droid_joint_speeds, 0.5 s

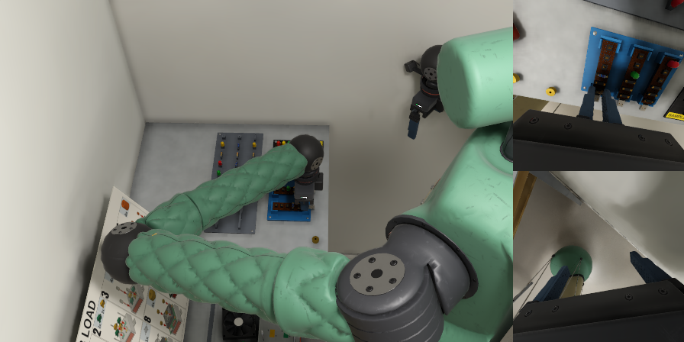R joints -19 28 16 131 35 -113 7, 424 -465 978, 1 1 -100, 1 -100 -1, 110. L joints 66 18 -106 107 59 -75 -45, 533 -107 891, 0 0 -100, 63 -78 0, 15. Torso joints 923. Base. Camera -105 630 2359, 44 -40 -80, -73 -68 -6

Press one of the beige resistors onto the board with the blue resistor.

[0.00, 0.00, 0.00, 0.00, 0.00, 0.00, 0.00, 0.00, -0.01, 0.00, -0.01, -0.02, -0.01, 0.01, -0.01, 0.92, 0.000, 0.000, 0.000, 0.000]
